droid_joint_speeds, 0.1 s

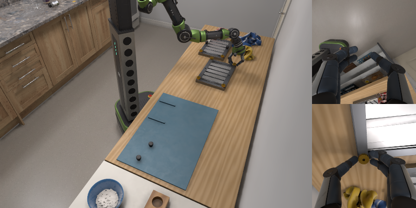R joints 21 21 73 -22 -62 -144, 601 -459 906, -2 1 -100, -61 79 2, 27, tips 0 -23 145, 12 22 146, -12 21 147. L joints 34 15 97 23 -79 146, 541 475 998, 0 -1 -100, 100 -4 0, 30, tips 0 24 145, 12 -23 146, -12 -23 147. Torso joints 737. Base. Camera -544 -1564 1904, 30 66 -69, 91 -41 0

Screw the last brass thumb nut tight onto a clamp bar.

[0.01, 0.01, -0.01, 0.05, 0.01, -0.11, 0.86, 0.000, 0.000, 0.000, 0.000, 0.000, 0.000, 0.000, 0.000, 0.000, 0.00, 0.00, -0.01, 0.00, 0.00, 0.00, 0.76, 0.000, 0.000, 0.000, 0.000, 0.000, 0.000, 0.000, 0.000, 0.000, 0.000, 0.000, 0.000, 0.00]
